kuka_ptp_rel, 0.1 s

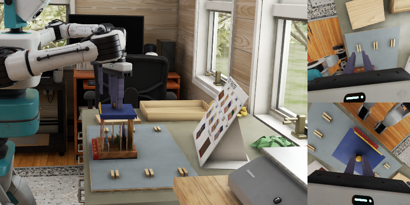R joints 103 9 -91 89 -77 91 -128, 421 23 188, 0 0 -100, -47 88 0, 23. L joints 112 63 -102 114 -78 93 -43, 406 293 187, 0 0 -100, 100 -4 0, 26. Torso joints 307. Base. Camera 214 -1630 585, 20 95 -22, 98 -20 3

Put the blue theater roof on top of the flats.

R: PTP_REL {A1 -0.19, A2 0.05, A3 -0.14, A4 0.18, A5 -0.20, A6 -0.20, A7 0.09}
R: GRIP(13.2)
